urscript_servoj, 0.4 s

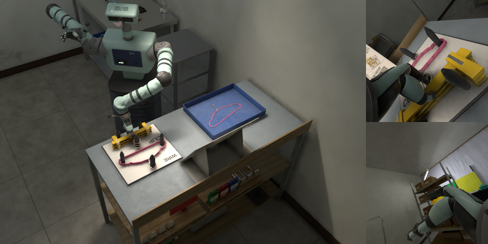R joints 26 133 24 140 -163 66 -24, 407 -180 1411, 80 60 -6, 54 -67 51, 81, tips 13 -10 103, 18 89 104, 3 90 105. L joints 96 35 -99 89 -145 99 -89, 540 105 883, -9 0 -100, -74 -67 7, 10, tips 13 -22 104, 13 -52 105, 6 -38 53. Torso joints 250. Base. Camera 1881 590 2349, -71 -9 -69, -14 99 2
servoj([0.4518, 2.3215, 0.4179, 2.4496, -2.8511, 1.1539, -0.4135]) # right
rq_move(0) # right
set_thumb([0.013, -0.010, 0.103]) # right
set_index([0.018, 0.089, 0.104]) # right
set_middle([0.003, 0.090, 0.105]) # right
servoj([1.6688, 0.6068, -1.7354, 1.5507, -2.5223, 1.7241, -1.5566]) # left
rq_move(224) # left
set_thumb([0.013, -0.022, 0.104]) # left
set_index([0.013, -0.052, 0.105]) # left
set_middle([0.006, -0.038, 0.053]) # left
set_torso([0.250])
set_base([0.000, 0.000, 0.0000])

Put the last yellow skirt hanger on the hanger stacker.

rq_move(213) # left
set_thumb([0.013, -0.020, 0.104]) # left
set_index([0.013, -0.055, 0.105]) # left
